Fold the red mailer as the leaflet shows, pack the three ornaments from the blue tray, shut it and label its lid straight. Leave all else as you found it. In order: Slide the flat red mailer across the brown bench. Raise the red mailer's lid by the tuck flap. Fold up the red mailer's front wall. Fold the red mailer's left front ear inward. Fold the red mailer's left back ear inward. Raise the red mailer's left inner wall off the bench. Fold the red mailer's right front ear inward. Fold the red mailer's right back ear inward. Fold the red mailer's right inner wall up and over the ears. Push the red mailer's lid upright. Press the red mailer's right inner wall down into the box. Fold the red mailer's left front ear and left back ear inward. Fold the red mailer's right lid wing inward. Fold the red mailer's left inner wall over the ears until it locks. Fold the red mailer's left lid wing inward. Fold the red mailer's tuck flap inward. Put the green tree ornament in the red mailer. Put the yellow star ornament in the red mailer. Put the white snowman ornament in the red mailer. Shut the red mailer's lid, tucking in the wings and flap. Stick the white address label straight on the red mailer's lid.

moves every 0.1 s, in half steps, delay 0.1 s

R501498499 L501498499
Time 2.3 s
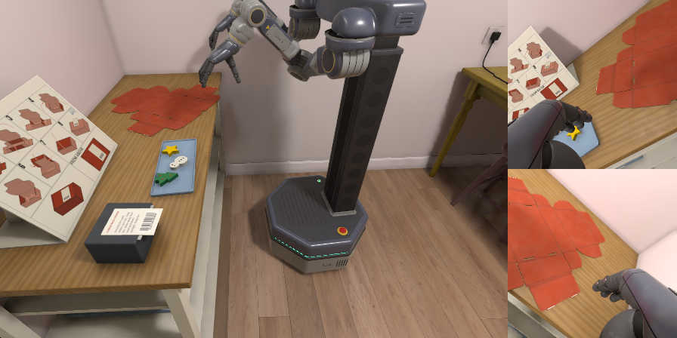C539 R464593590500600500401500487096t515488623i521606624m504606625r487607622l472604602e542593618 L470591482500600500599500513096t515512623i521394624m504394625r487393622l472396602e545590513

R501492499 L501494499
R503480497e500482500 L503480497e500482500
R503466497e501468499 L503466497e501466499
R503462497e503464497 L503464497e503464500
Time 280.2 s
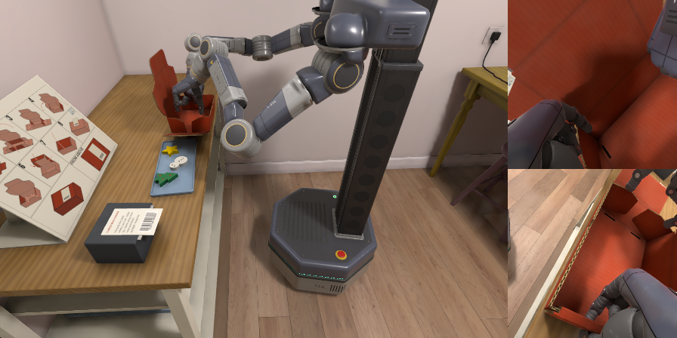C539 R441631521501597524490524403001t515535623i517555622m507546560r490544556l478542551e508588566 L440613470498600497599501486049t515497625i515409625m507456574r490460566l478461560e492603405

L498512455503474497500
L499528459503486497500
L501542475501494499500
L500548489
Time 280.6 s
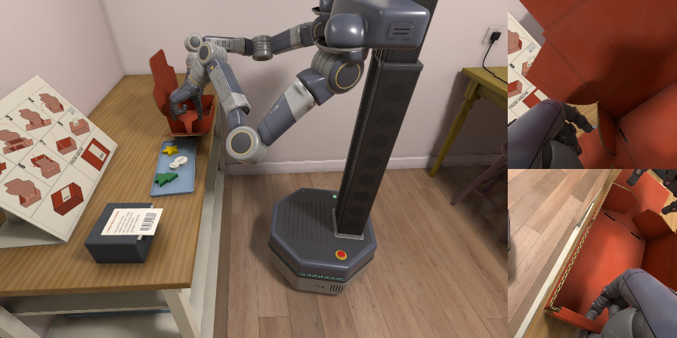C539 R441631521501597524490524403001t515535623i517555622m507546561r490544556l478542551e508588566 L440617461500600500600500503049t515497625i515409625m507456574r490460566l478461560e497608401

L500544506
L500536517
L498522530
L501512538
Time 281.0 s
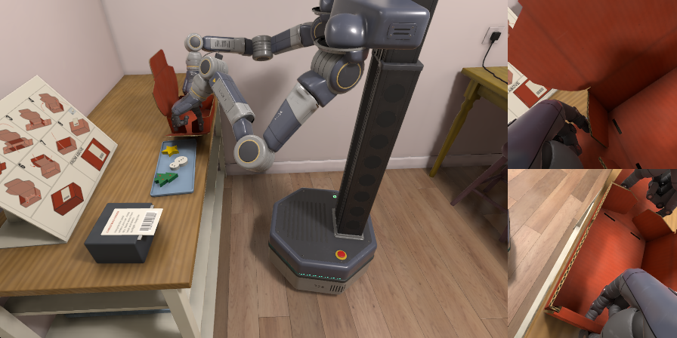C539 R441631521501597524490524403001t515535623i517555622m507546561r490544556l478542551e508588566 L440626462500600500600500503049t515497625i515409625m507456574r490460566l478461560e499611403

L499504542e483490522
L498504544t500500499e480486525
L499502545
L500502547
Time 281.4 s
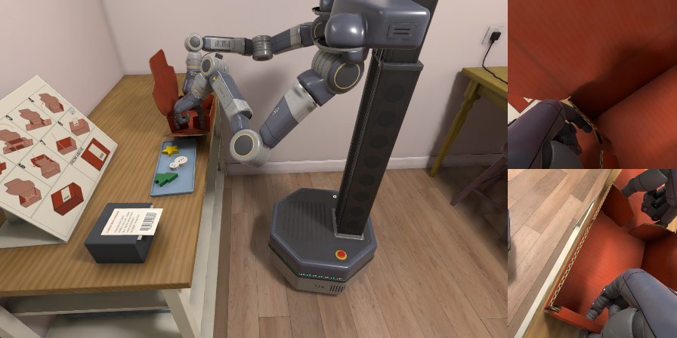C539 R441631521501597524490524404001t515534623i517555622m507546561r490544556l478542551e508588566 L440627471500600500600500503049t514497624i515409625m507456574r490460566l478461560e495609408

L500502544
L499502537t502501500
L498500521
L500500506
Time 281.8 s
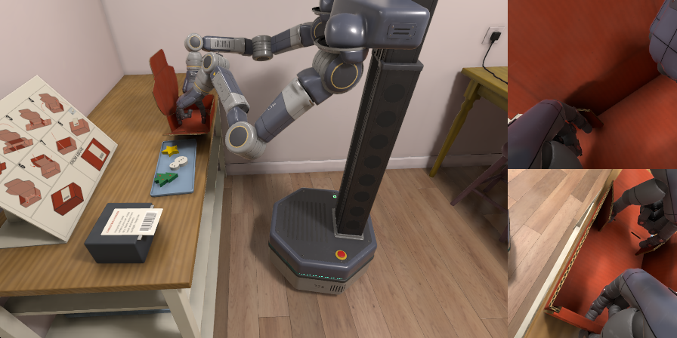C539 R441631521501597524490524403001t515534623i517555622m507546561r490544556l478542551e508588566 L440628480500600500600500503048t515496624i515410625m507456574r490460566l478461560e493608414

L500498486i501500501
L501494469
L501486463
L502478468t500501501
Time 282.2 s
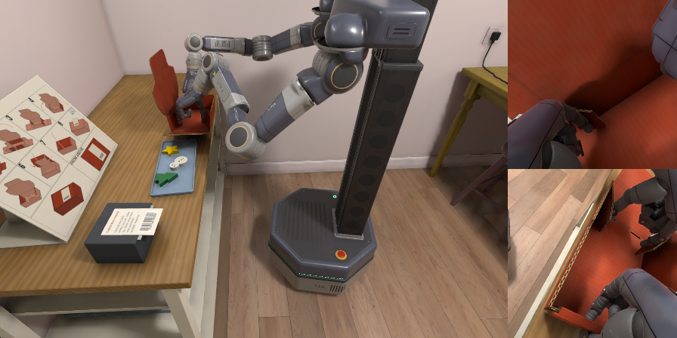C539 R441631521501597524490524403001t515534623i517555622m507546561r490544556l478542551e508588566 L440626476500600500600500503048t516496624i516410626m507456574r490460566l478461560e494608410

L502470476e495488483
L499464484t500501500e487480490
L500466492i499499499
L502474493
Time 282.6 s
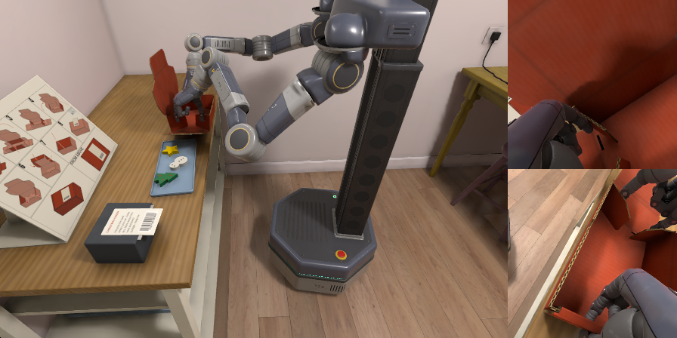C539 R441631521501597524490524403001t515534623i517555622m507546561r490544556l478542551e508588566 L440619471500600500600500503049t515497625i516410626m507456574r490460566l478461560e493605408

L502486496
L499494499
hold
hold
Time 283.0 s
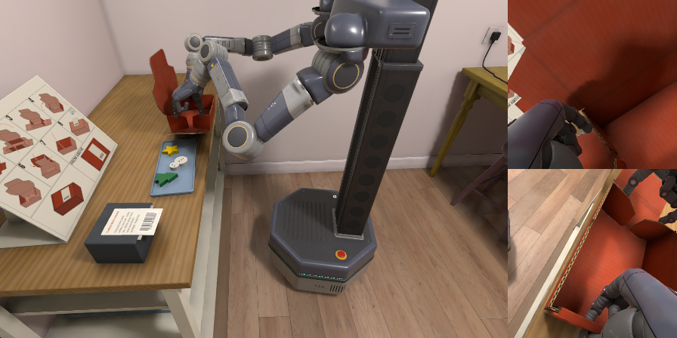C539 R441631521501597524490524403001t515534623i517555622m507546561r490544556l478542551e508588566 L440616470500600500600500503050t515497624i515410625m507456574r490460566l478461560e492604408

Lt500499500
hold
Li501500500
L497502503
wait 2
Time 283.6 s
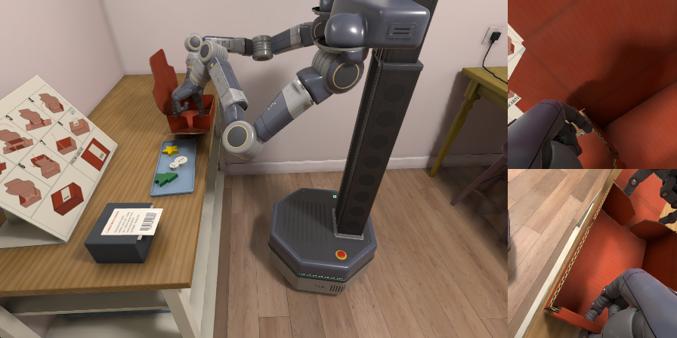C539 R441631521501597524490524403001t515534623i517555622m507546561r490544556l478542551e508588566 L440617470500600500600500503049t515497624i515410625m507456574r490460566l478461560e492604408

hold
R503518503 L499512501t501500500
L500522503
L501528501
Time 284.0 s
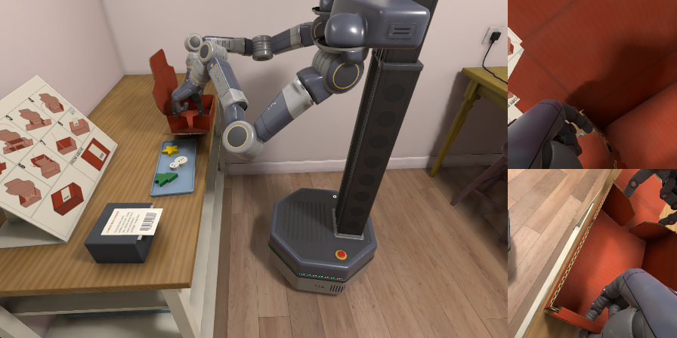C539 R441631521502597524490524403001t515534623i517555622m507546561r490544556l478542551e507588566 L439618470500600500600500503049t515497624i515410625m507456574r490460566l478461560e493606408

L500530500
R503518503 L500524492
L502516482
L501504475
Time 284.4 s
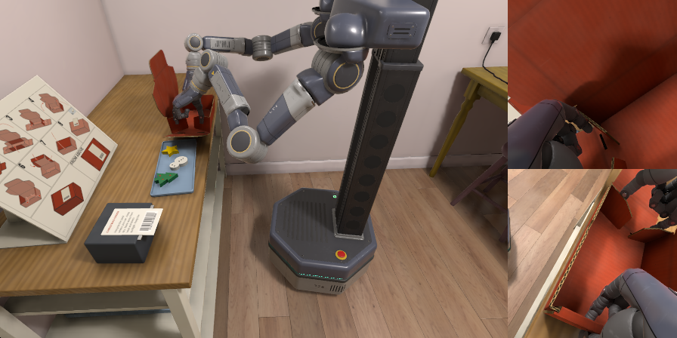C539 R441631521501597525490525404001t515534623i517555622m507546561r490544556l478542551e507588566 L440624469500600500600500503049t515497624i515410625m507456574r490460566l478461560e496609406

L501494472
L502482476
L502474487e492486489
L500470500
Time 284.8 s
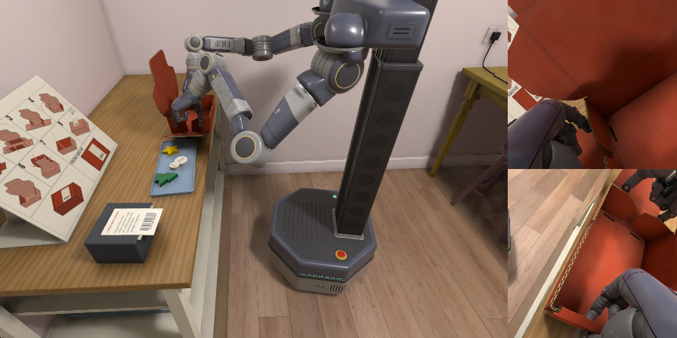C539 R441631521501597524490524404001t515534623i517555622m507546561r490544556l478542551e507588566 L440621464500600500600500503049t515497624i515410625m507456574r490460566l478461560e496608403

L500472511
L500482520
L500490520
hold
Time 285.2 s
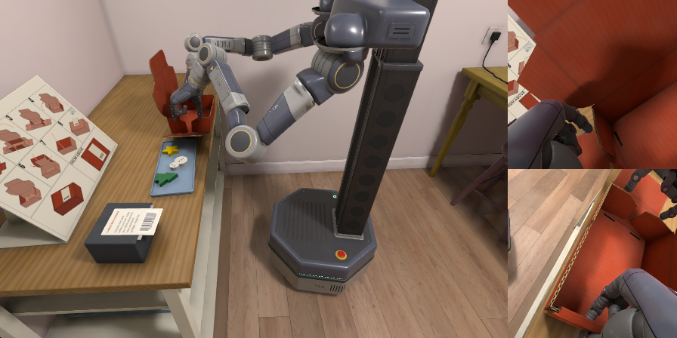C539 R441631521501597524490524404001t515534623i517555622m507546561r490544556l478542551e507588566 L440617466500600500600500503049t515497624i515410625m507456574r490460566l478461560e493605406

hold
hold
L500498503
L500496508
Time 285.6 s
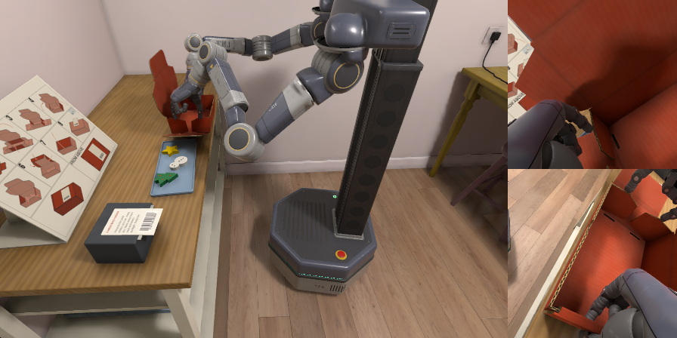C539 R441631521501597524490524404001t515534623i517555622m507546561r490544556l478542551e507588566 L440616467500600500600500503049t515497624i515410625m507456574r490460566l478461560e493605406

L500494508
L500496508
L500502506
L500506503
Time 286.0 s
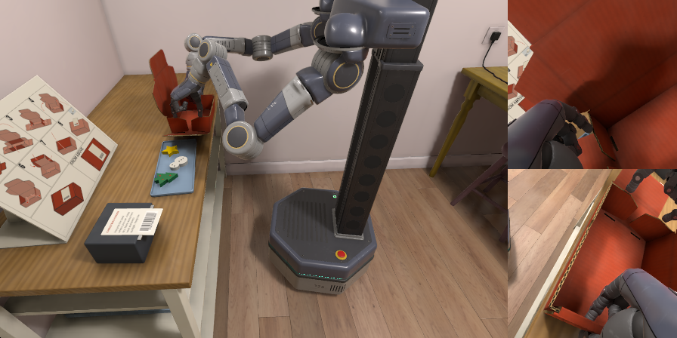C539 R441631521502597524490524404001t515534623i517555622m507546562r490544556l478542551e507588566 L440615469500600500600500503049t515497624i515410625m507456574r490460566l478461560e492604407

L501510501
L501514501
L500516503
R501518504 L499516501
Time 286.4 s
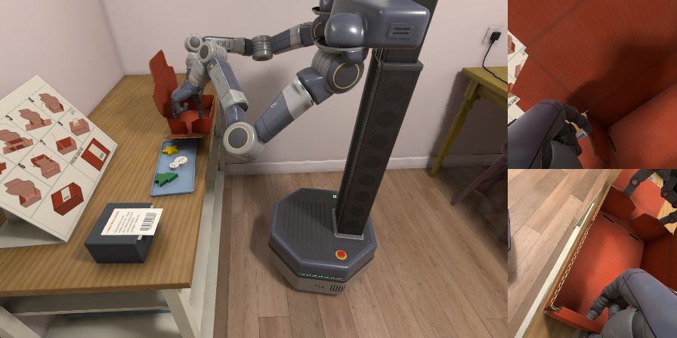C539 R441631520501597525490525404002t515534624i517554622m507547562r490544556l478542551e507588565 L440618469500600500600500503049t515497624i515410625m507456574r490460566l478461560e493606407

Rt502516495 L501514501
L501512501
L501512501
L501514501
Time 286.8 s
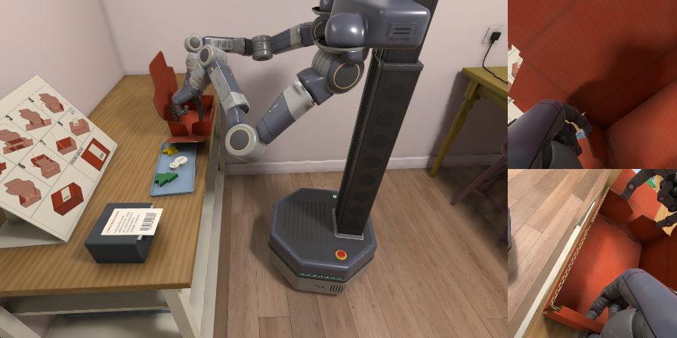C539 R441631520501597525490525404002t515533624i517554622m507547562r490544556l478542551e507588565 L439619469500600500600500503049t515497624i515410625m507456574r490460566l478461560e494606407

hold
hold
hold
L501512501500498506500t501499501
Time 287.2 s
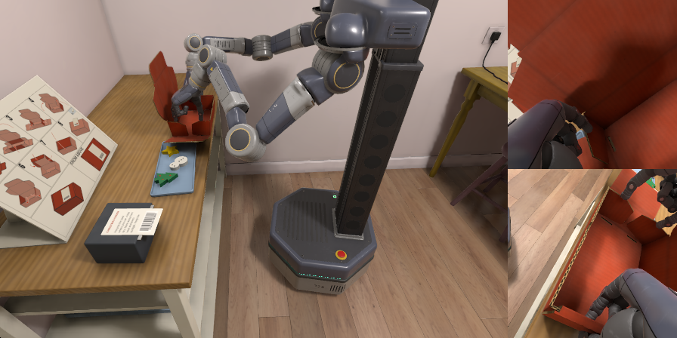C539 R441631520501597525490525404002t515533624i517554622m507547562r490544556l478542551e507588565 L439619469501600500600499503049t514497624i515410625m507456574r490460566l478461560e493606407

R503516509 L503512500500496508500
R501516510 L503512500498494507500
R501516510 L503514500497494506500
L503514500498494504500t503499500
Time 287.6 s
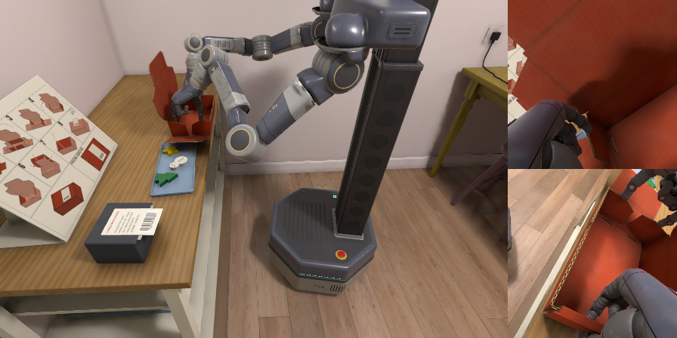C539 R441631520501597525490525404002t515533624i517554622m507547562r490544556l478542551e507588565 L439619468498600500600502507050t513497624i515410625m507456574r490460566l478461560e494607407

R503514511 L501516499499494501500
L500516500499496499500t503499500
L501518501499500499500t503498501
L501518501500500500500
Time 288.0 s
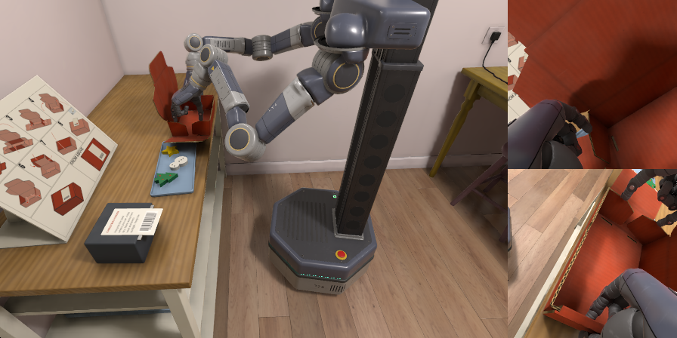C539 R441631520501597525490525404002t515533624i517554622m507547562r490544556l478542551e507588565 L439619468500600500600500510050t515498624i515410625m507456574r490460566l478461560e493606408

L501518501499500499500
L501518501499500499500
hold
Li500500501
Lt502497500
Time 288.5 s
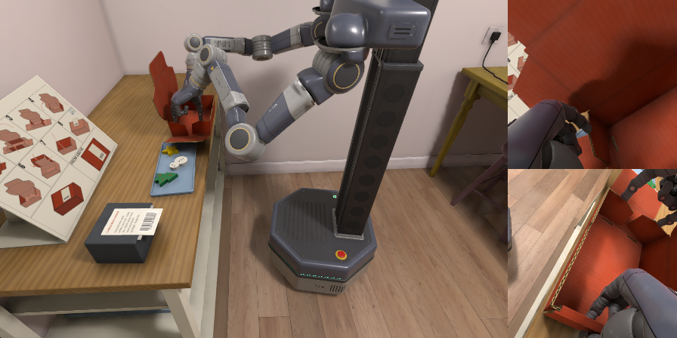C539 R441631520501597525490525404002t515534624i517554622m507547562r490544556l478542551e507588565 L439619468500600501600500510050t515498625i515410625m507456574r490460566l478461560e493606408

hold
hold
R501512510 L501520501499502499500
R501510510 L503520503499504499500
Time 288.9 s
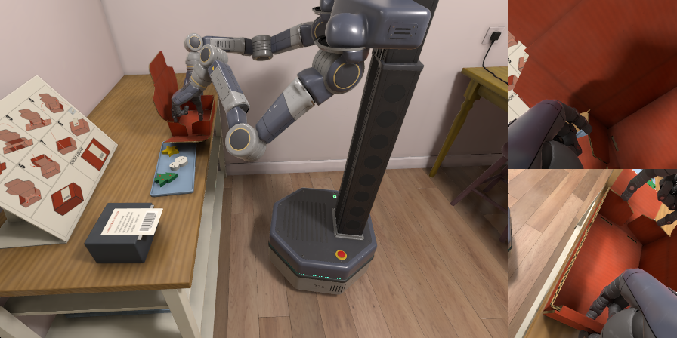C539 R441631520502597525490526404002t515534624i517554622m507547562r490544556l478542551e507588565 L439619468499600501600500509050t515498624i514410626m507456574r490460566l478461560e493607408

R501508510 L501520504499504499500i501500500
R500506508i500497499 L501522504499504499500t502497500e506504492
Rt502515495 L501522501499504499500
L503524500t502496500
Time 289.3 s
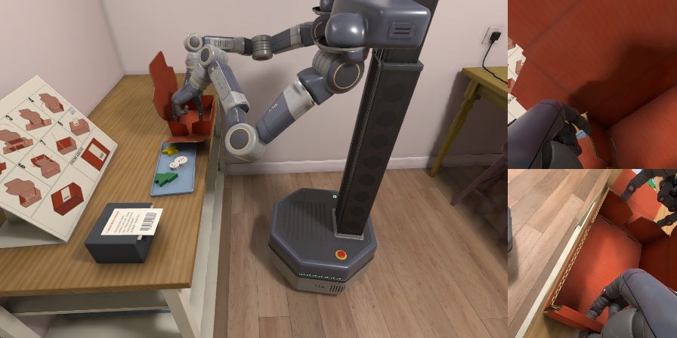C539 R441631520502597525490525404002t515534624i517555622m507547563r490544556l478542551e507588565 L439619469499600500600501506050t516498624i514410626m507456574r490460566l478461560e493606407

L501524501500502497500i502499500
L501526501
Lt501495501
L501528501
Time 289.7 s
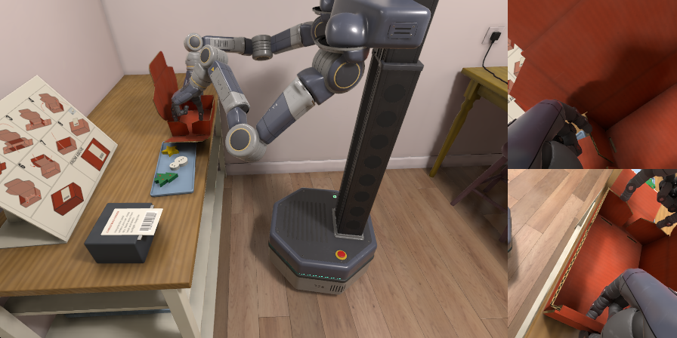C539 R441631520502597525490525404002t515534624i517555622m507547563r490544556l478542551e507588565 L439619469499600501600501505050t516498624i515410625m507456574r490460566l478461560e494606407

Lt500495501
hold
hold
hold
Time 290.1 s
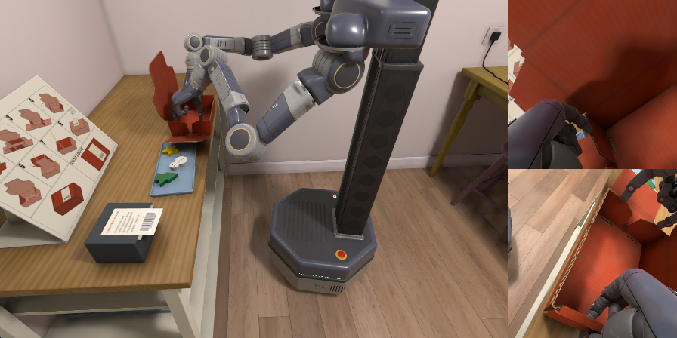C539 R441631520502597525490525404002t514534624i517555622m507547563r490544556l478542551e507588565 L439619469500600501600500505050t515498624i515410625m507456574r490460566l478461560e494606407

Li501499500
Lt502494501
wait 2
R501506507t502513496i501498499 L503528500499502496500
Rt502512497i501499500 L504528499499502493500i500499500
R500506506t502511497i500499500 L504528499499500490500
Ri499500500 L506528497497498489500
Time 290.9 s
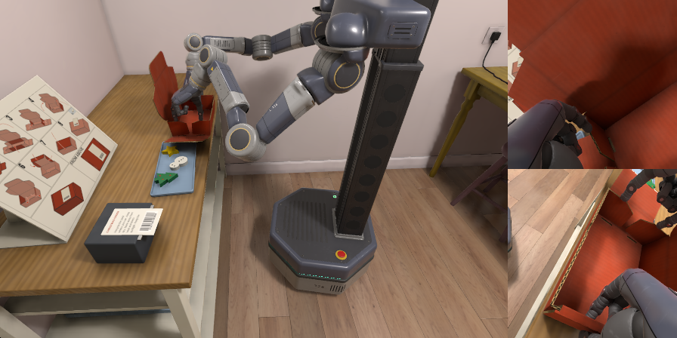C539 R441631520502597525490525404003t514534624i517555622m507547563r490544556l478542551e507588565 L440619469501600501600499504049t515496625i515408625m507456574r490460566l478461560e493606407

Rt502510497 L507530499497500489500t502496500i501501501
L510530499
L513530499499500487500t502498500i502503501
L513530499t502500500
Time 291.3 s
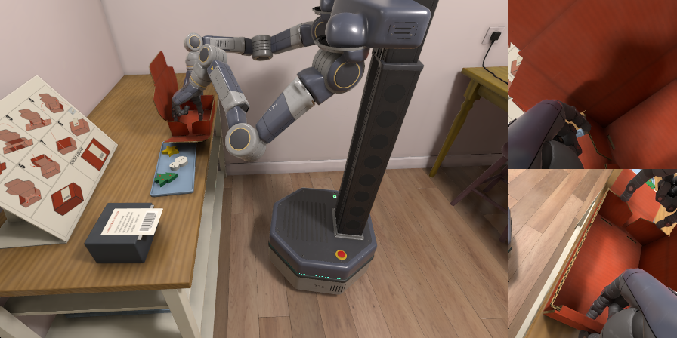C539 R441631520502597525490525404003t514534624i517556622m507547563r490544556l478542551e507588565 L441619469502600501600498504047t516492625i514405625m507456574r490460566l478461560e493606407

L511530500t501502500i502506502
L511530500t501504500i502508502
Rt501509497 Lt501505500i502509502
L508530500t501506500i502510502
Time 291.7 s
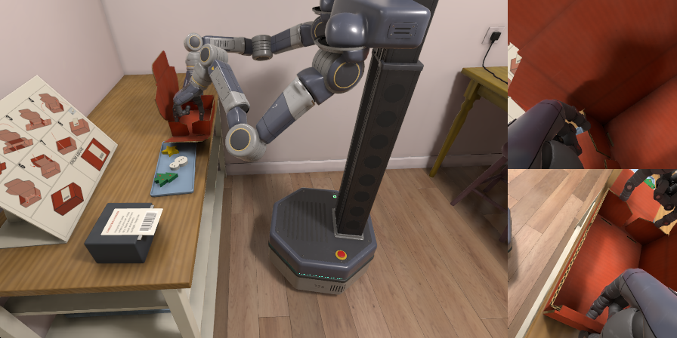C539 R441631520502597525490525404003t514534624i517556622m507547563r490544556l478542551e507588565 L442619469503600501600497505047t517492625i514405625m507456574r490460566l478461560e494606407

Lt501506500i502510501
Lt501505500i502510501
Lt501505500
Li502509501
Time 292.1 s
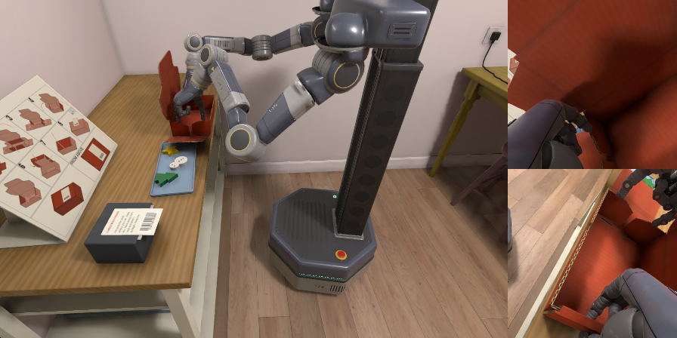C539 R441631520502597525490525404003t514533624i517556622m507547563r490544556l478542551e507588565 L442620469503600501600497505050t517497625i515408625m507456574r490460566l478461560e494606407

hold
L506528500
L506528500499502493500t500501500
L503530500499504496500i501509501
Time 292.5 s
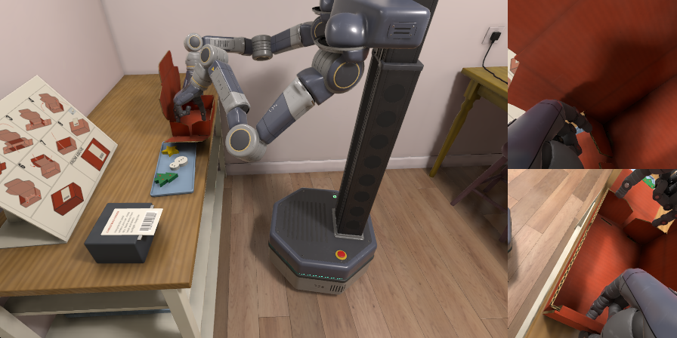C539 R441631520502597525490525404003t514533624i517556622m507547563r490544556l478542551e507588565 L441620469503600501600497505052t517500625i515409625m507456574r490460566l478461560e494607407

L503530500499504496500t501498500
L506530500499502496500t501496500
L506530500499500496500t501495500
Lt501494500i501506500
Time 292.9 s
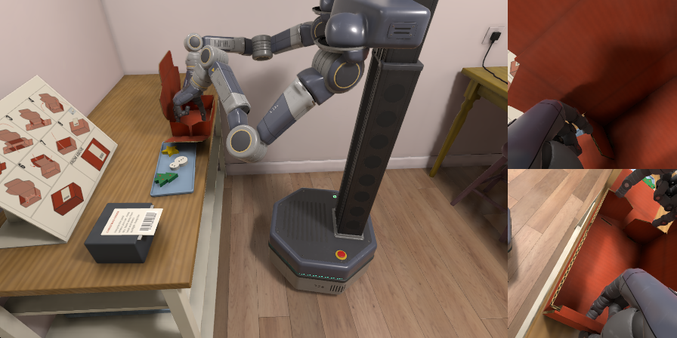C539 R441631520502597525490525404003t514533624i517556622m507547563r490544556l478542551e507588565 L441620469501600501600499503053t516502624i515411626m507456574r490460566l478461560e494607407

Lt501493500
L506530500497500497500t501494501i501505500
Lt501494501
hold
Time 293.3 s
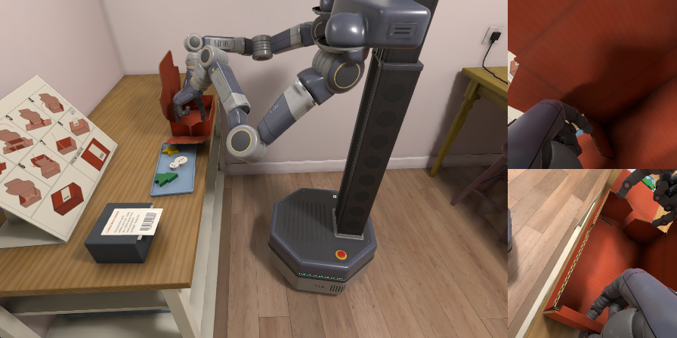C539 R441631520502597525490525404003t514533624i517556622m507547563r490544556l478542551e507588565 L441620469502600501600498503050t516499624i516412625m507456574r490460566l478461560e494607407

Lt502493501i501503501
Li500503501
Lt502492501i500502501
hold
Rt501509498 Lt502492501
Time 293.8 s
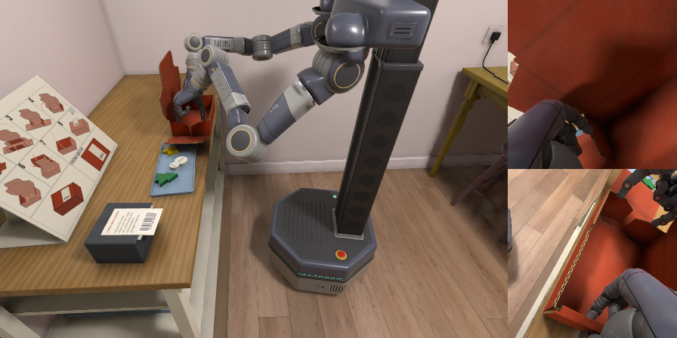C539 R441631520502597525490525404003t514533624i517555622m507547563r490544556l478542551e507588565 L441620469502600501600498503050t515498624i515411626m507456574r490460566l478461560e494607407

Rt502512497i501498499 Li501501500
R500510508t502517494i501493497 Lt503491501
R500516508t502518494
R500522511t502519494i501492497 Li500501500
R501528513t502520494 Li500501500
R500530514t503521493i501494498 Li500501500
R501532516 Lt503492501
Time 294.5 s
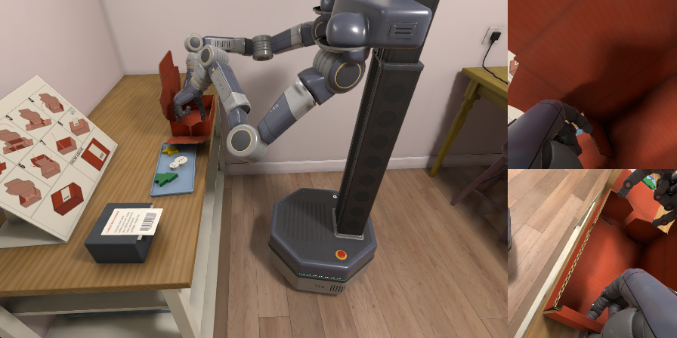C539 R441631520501597525490525404002t514533624i517553621m507547562r490544556l478542551e507588565 L441620469502600501600498503049t516497624i515410625m507456574r490460566l478461560e494607407

hold
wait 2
R500526517t504529488i502488495
R501522518t504531487i503486494
R501520518 Li499502501
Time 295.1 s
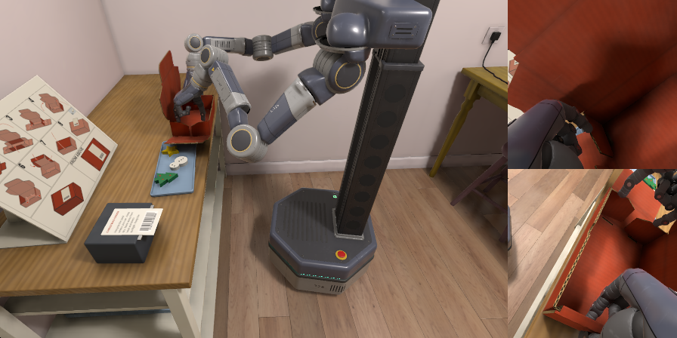C539 R441631520501597526491526404001t515534624i519553621m507547562r490544556l478542551e507588565 L441620469503600501600497503049t516497625i516410625m507456574r490460566l478461560e494607407

R500516520i501485493
Rt504531486i498486493
Ri495488493
R501522518i493490494
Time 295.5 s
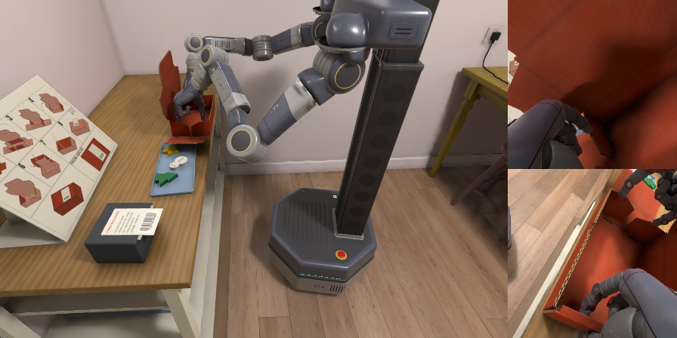C539 R441631520500597526490526404000t515534624i524552622m507547562r490544556l478542551e507588565 L441620469502600501600498502049t516497625i515410626m507456574r490460566l478461560e494607407

R501526518i496487493 Li499500500
R500532520
R498538518 Li499501499
R498542518
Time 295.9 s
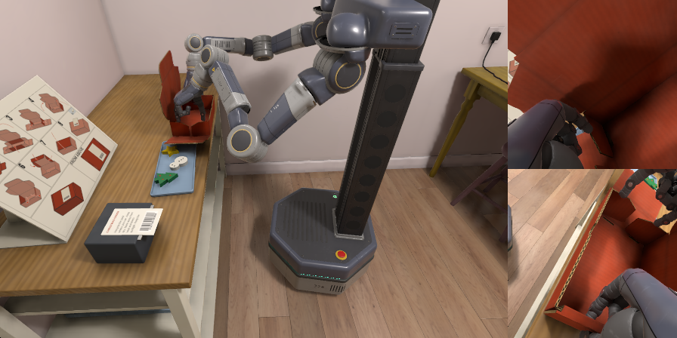C539 R442632520501597526491526404000t513534624i518552621m506547562r490544555l478542551e507588565 L442620469502600501600498502048t516496625i515409626m507456574r490460566l478461560e494607407

R498544521
R498544521 Lt503495500
hold
Lt502495500
Lt502496501
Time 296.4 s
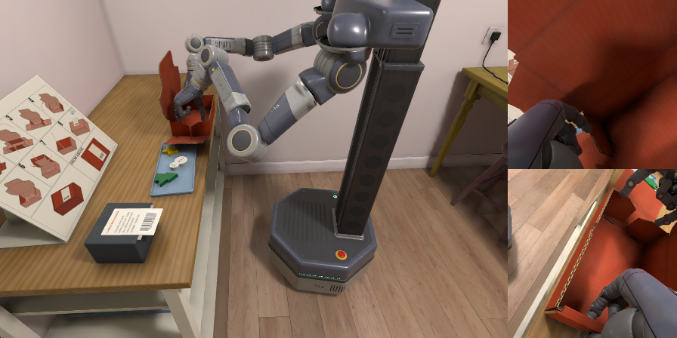C539 R442632520500597526491526404000t513534624i518551621m507547562r490544555l478542551e507589565 L442620469503600501600497503048t517496624i515409625m507456574r490460566l478461560e494607407

hold
hold
R500536520492504497500t505527489i501491496 Li500502501
R498530518486504497500t504524491i500493497
R498522518482502498500t504522492i500495498 Lt502496500i500502501
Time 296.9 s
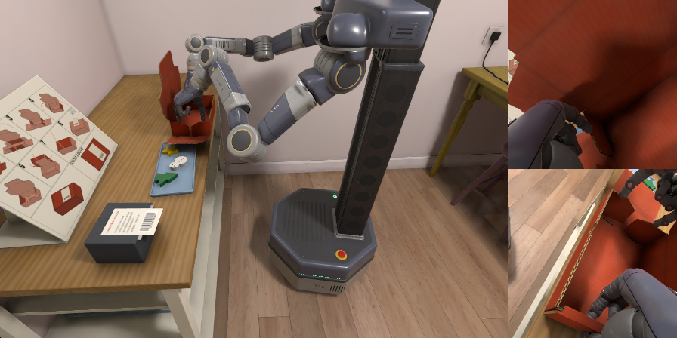C539 R442632520500597523491522403001t513533624i517551620m507547562r490544555l478542551e508590565 L442620469503600501600497503048t516496625i515410625m507456574r490460566l478461560e494607407

R498516518479504498500t504521493i501497499 Lt502496500
R498514518479504498500i500498500
R500514517483504500500t503521494i500499500
R498520516487504498500t504521494m500498500
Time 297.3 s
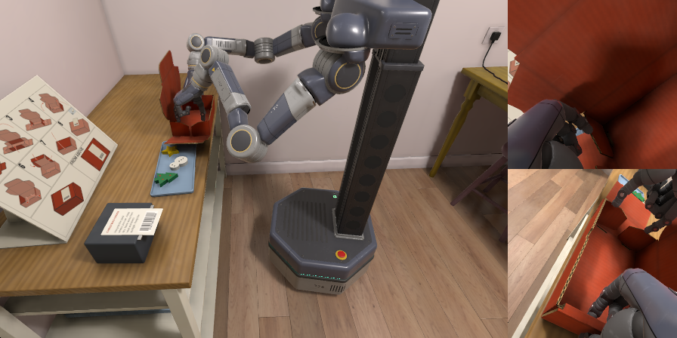C539 R442631520499599513491513401004t513531625i517551621m506548564r490544556l478542551e510592567 L441620469502600501600498503049t516497624i515411626m507456574r490460566l478461560e494607407

R498530516t503520494
R500536517
R500544517i501500500 Li500499500
R500546517i500501500
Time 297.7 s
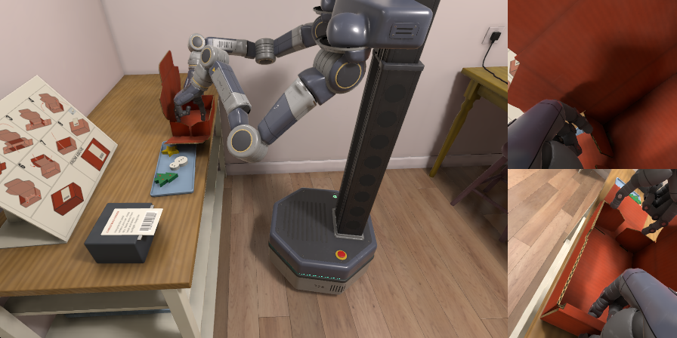C539 R442631520498599511491511401004t513530625i518551621m506548564r490544555l478542551e510592566 L442620469502600501600498503048t517496624i515410626m507456574r490460566l478461560e494607407

R500548517
R500548517
hold
Rt503521494m500497500
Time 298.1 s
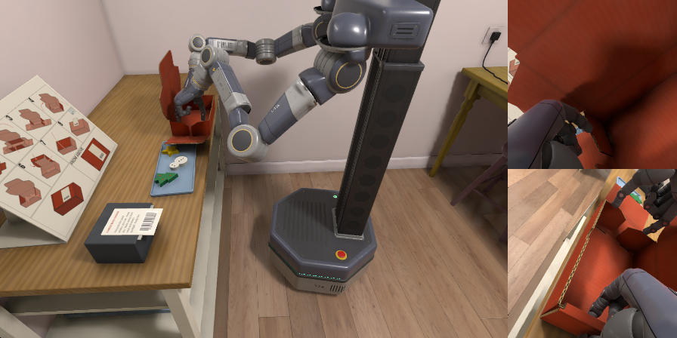C539 R441632520497599512491512401005t514530625i517552621m507548563r490544554l478542551e510593566 L442620469502600501600498503048t517495624i516409626m507456574r490460566l478461560e494607407

Li499501499
Lt501497501
hold
R494504503500500500500m500498500 L494504503500500500500t501498501i499502500
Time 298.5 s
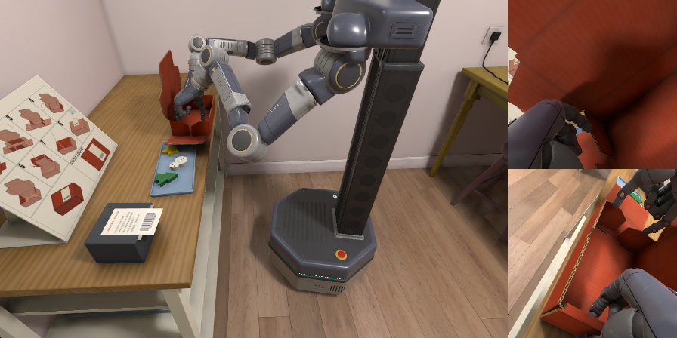C539 R441632520497599512491512401005t514529625i517552621m507548563r490544554l478542551e510593566 L442620469503600501600497503048t518495624i515409625m507456574r490460566l478461560e494607407

hold
Lt500501501
Lt498503500
Lt497503499i501500501
